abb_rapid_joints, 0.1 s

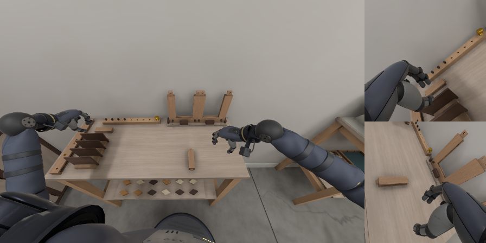R joints 53 49 -63 119 65 -62 5, 465 -101 121, 1 0 -100, 54 84 1, 56, tips 15 11 125, 23 82 126, 6 82 125, -10 40 66, -22 39 59. L joints -8 37 49 114 -126 84 166, 408 548 171, 20 2 -98, -97 -10 -20, 23, tips 15 -27 125, 24 -65 126, 6 -66 126, -9 -40 66, -22 -39 59. Torso joints 767. Base. Head 12 47. Camera 128 17 618, 67 14 -73, 21 -98 0
T_ROB_R: MoveAbsJ [52.9,48.8,-62.9,118.5,64.5,-61.6,5.4], vmax, fine, tool0;
T_ROB_R: g_MoveTo 55.9;
T_ROB_R: Set_thumb [15.1,11.3,124.7];
T_ROB_R: Set_index [23.4,82.0,125.6];
T_ROB_R: Set_middle [6.5,82.3,125.4];
T_ROB_R: Set_ring [-9.8,39.9,65.8];
T_ROB_R: Set_little [-21.6,39.5,59.3];
T_ROB_L: MoveAbsJ [-7.7,36.6,49.4,113.7,-126.2,84.0,166.0], vmax, fine, tool0;
T_ROB_L: g_MoveTo 23.2;
T_ROB_L: Set_thumb [14.7,-27.4,124.7];
T_ROB_L: Set_index [23.6,-65.2,125.8];
T_ROB_L: Set_middle [5.9,-66.1,125.8];
T_ROB_L: Set_ring [-9.5,-40.3,65.9];
T_ROB_L: Set_little [-21.5,-39.4,59.2];
Set_torso [766.6];
Set_base [0.0,0.0,0.0];
Set_head [12.0,47.0];

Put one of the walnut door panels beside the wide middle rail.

T_ROB_R: MoveAbsJ [53.1,48.9,-62.8,118.3,65.1,-61.6,4.7], vmax, fine, tool0;
T_ROB_R: g_MoveTo 56.3;
T_ROB_R: Set_thumb [15.2,10.8,124.7];
T_ROB_R: Set_index [23.4,82.4,125.6];
T_ROB_R: Set_middle [6.5,82.6,125.4];
T_ROB_R: Set_ring [-9.9,40.0,65.6];
T_ROB_R: Set_little [-21.4,39.3,58.8];
T_ROB_L: MoveAbsJ [-9.4,28.7,51.9,115.1,-132.7,82.5,164.1], vmax, fine, tool0;
T_ROB_L: g_MoveTo 16.9;
T_ROB_L: Set_thumb [15.2,-32.5,123.2];
T_ROB_L: Set_index [23.6,-60.5,124.8];
T_ROB_L: Set_middle [5.9,-62.5,124.3];
T_ROB_L: Set_ring [-9.5,-40.4,65.4];
T_ROB_L: Set_little [-21.4,-39.4,59.2];
Set_torso [765.6];
Set_head [12.1,47.0];
